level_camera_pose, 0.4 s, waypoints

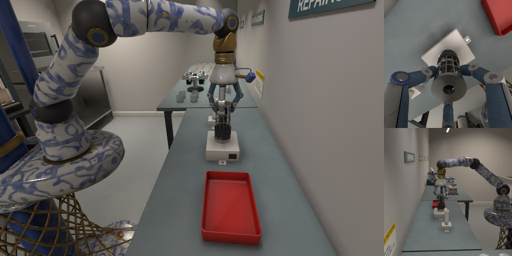R 92 230 595, 0 100 -1, -96 0 -27, 43, tips 0 -29 146, 27 15 146, -25 15 146. Camera 388, -2 44 90, 100 5 0
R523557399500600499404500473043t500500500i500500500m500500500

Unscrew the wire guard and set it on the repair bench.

R521528399500600500403500475028t500525489i468482481m531483482
